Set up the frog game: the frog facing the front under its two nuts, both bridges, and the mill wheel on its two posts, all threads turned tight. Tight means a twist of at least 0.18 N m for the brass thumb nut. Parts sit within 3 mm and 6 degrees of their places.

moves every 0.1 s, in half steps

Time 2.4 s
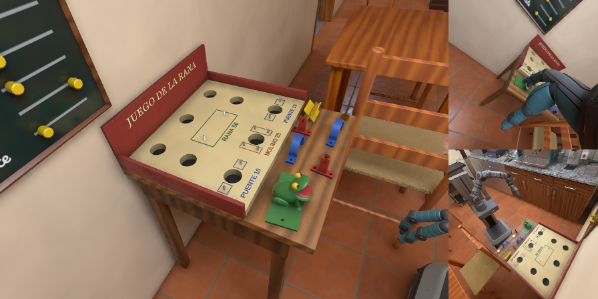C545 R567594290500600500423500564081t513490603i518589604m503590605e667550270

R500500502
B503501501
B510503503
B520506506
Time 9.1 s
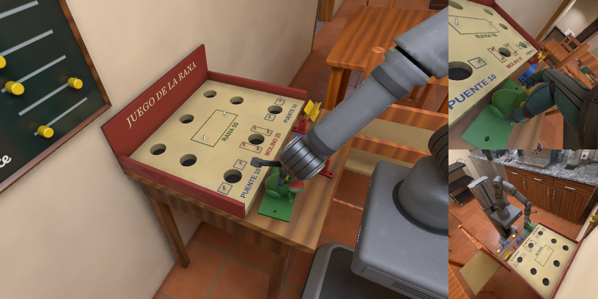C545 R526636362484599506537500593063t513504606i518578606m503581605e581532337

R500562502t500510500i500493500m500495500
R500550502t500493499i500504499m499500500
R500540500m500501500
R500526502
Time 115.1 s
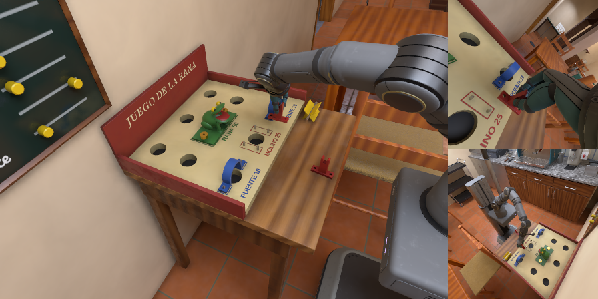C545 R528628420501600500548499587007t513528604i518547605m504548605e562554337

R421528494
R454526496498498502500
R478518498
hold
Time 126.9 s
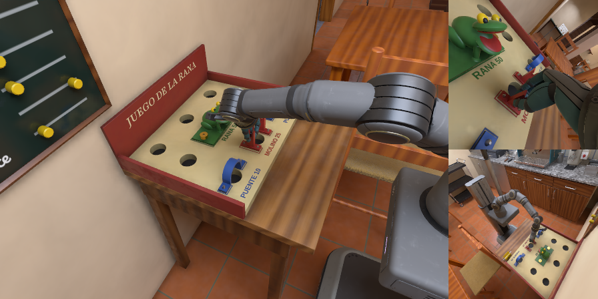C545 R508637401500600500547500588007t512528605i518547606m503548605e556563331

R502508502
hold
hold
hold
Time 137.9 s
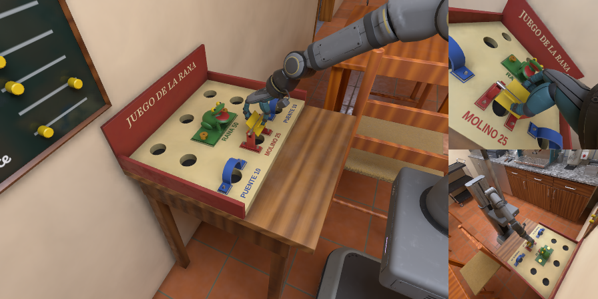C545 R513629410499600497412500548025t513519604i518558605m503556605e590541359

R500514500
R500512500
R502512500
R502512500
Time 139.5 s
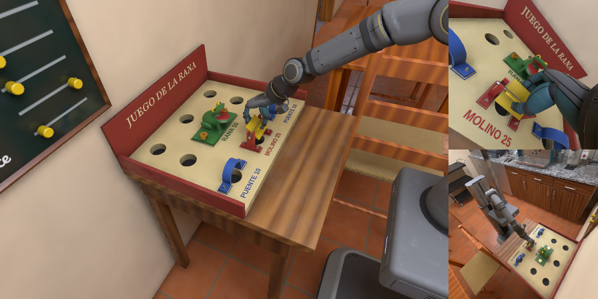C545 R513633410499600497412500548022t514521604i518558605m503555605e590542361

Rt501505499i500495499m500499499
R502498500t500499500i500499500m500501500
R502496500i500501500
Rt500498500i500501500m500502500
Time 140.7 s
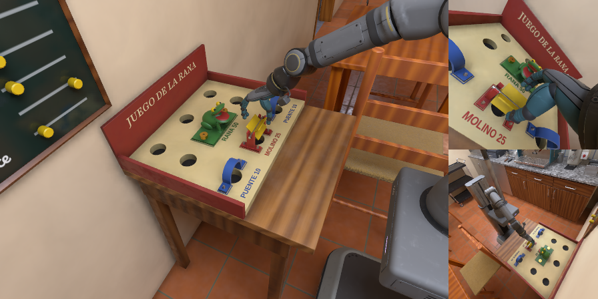C545 R514625410499600497412500548060t513503604i518576605m503575605e591540359

R521404488
R537406481
R552420474
R560436469
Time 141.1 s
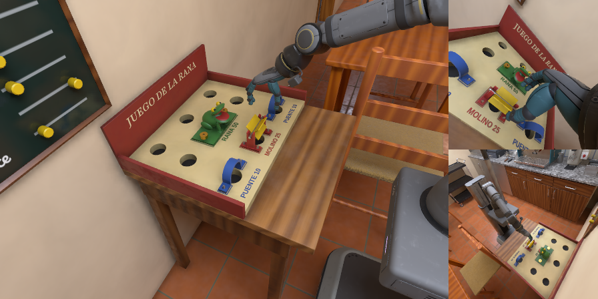C545 R519611406499600498412500548060t512503604i518576605m503576605e597534351

R556452472
R546466476
R529478486
R516490493
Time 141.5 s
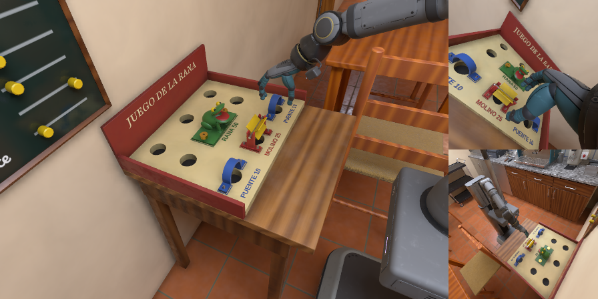C545 R526605403499600498412500548060t512503604i518576605m503576605e603531343

hold
hold
hold
hold
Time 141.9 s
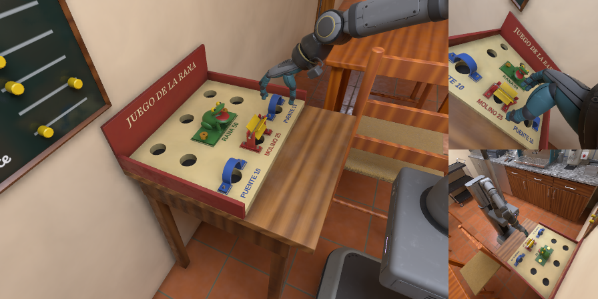C545 R527605403499600497412500548060t512503604i518576605m503576605e604531343

hold
R500498502
hold
hold
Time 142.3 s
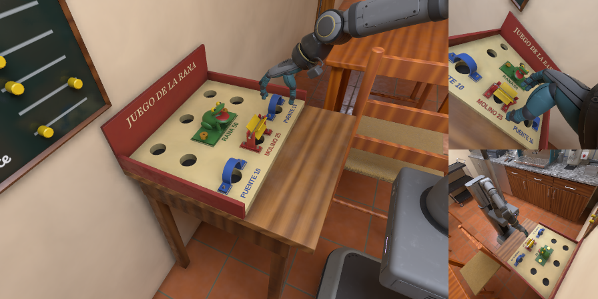C545 R527605403499600497412500548060t512503604i518576605m503576605e604531343

hold
hold
hold
hold
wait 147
done
